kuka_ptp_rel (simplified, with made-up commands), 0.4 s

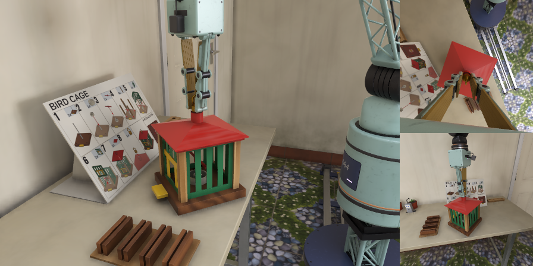R joints -20 26 95 0 59 166, 732 261 259, 0 0 -100, -56 83 0, 25. Torso joints 32. Base. Camera 767 1031 475, -5 -93 -37, -100 6 -1

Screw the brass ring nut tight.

PTP_REL {A1 0.01, A2 0.01, A3 -0.01, A4 0.01, A5 0.02, A6 0.25}
GRIP(39.1)
